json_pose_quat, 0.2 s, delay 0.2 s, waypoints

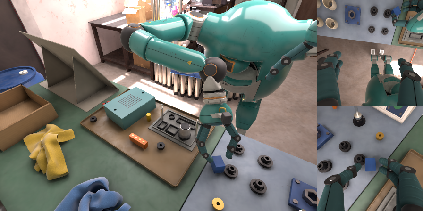R 551 52 53, 45 35 -82, 61 -79 0, 40, tips 0 -29 146, 12 28 146, -12 28 147. L 394 180 241, 0 0 -100, 0 -100 0, 126, tips 0 75 145, 12 -74 147, -12 -74 147. Base. Camera 873 73 477, -64 -43 -64, -52 85 -5
{"right": {"position": [0.551, 0.052, 0.053], "rotation": [0.097, -0.902, -0.310, -0.284], "gripper": 0.040, "thumb": [0.000, -0.029, 0.146], "index": [0.012, 0.028, 0.146], "middle": [-0.012, 0.028, 0.147]}, "left": {"position": [0.394, 0.180, 0.241], "rotation": [0.001, 1.000, 0.000, 0.000], "gripper": 0.126, "thumb": [0.000, 0.075, 0.145], "index": [0.012, -0.074, 0.147], "middle": [-0.012, -0.074, 0.147]}, "base": [0.000, 0.000, 0.000]}

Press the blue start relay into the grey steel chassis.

{"right": {"position": [0.553, 0.053, 0.028], "rotation": [0.096, -0.902, -0.311, -0.283], "thumb": [0.000, -0.030, 0.145], "index": [0.012, 0.029, 0.146]}}
